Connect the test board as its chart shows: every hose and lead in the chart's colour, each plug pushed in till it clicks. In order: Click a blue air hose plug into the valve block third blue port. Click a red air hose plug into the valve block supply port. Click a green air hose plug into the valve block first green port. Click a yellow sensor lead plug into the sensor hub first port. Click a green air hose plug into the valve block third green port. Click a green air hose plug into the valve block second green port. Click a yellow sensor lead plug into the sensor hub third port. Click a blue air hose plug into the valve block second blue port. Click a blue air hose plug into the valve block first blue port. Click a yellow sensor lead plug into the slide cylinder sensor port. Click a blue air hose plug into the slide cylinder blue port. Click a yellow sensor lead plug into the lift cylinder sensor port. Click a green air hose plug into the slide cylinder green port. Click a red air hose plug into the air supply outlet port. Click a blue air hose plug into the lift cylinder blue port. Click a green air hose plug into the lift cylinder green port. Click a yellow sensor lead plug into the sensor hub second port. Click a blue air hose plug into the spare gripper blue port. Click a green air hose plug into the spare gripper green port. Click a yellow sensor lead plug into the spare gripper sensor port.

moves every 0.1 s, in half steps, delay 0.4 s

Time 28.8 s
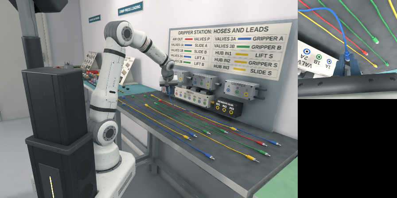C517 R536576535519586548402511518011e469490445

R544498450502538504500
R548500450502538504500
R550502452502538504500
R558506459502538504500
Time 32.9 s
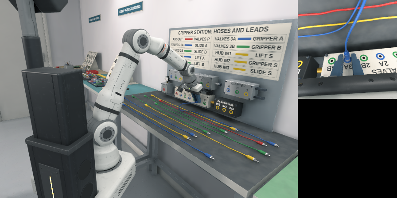C517 R577584521541587527445499584021e487497453

R449458482500482500500
R433460483500470500500
R425468487500464500500
R424480495500462500500
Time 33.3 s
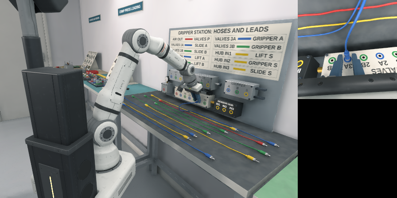C517 R576582520541587528445499584021e483495451

R428490511500462500500
R435494525500464500500
R441498535500464502500
R446500540500462502500
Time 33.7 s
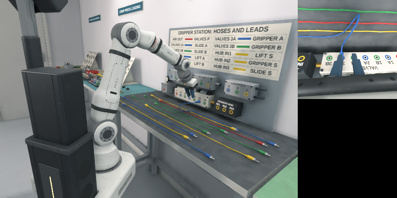C517 R562574517535587536429500570021e473491442

R450502544500462500500
R454504548500462500500
R458504550500462502500
R460504552502462502500
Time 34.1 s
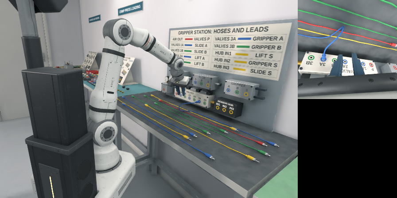C517 R548573522524587544412500548021e469490441

R460504552502464500500
R462506552500464500500
R464506554500462500500
R464508554500462502500
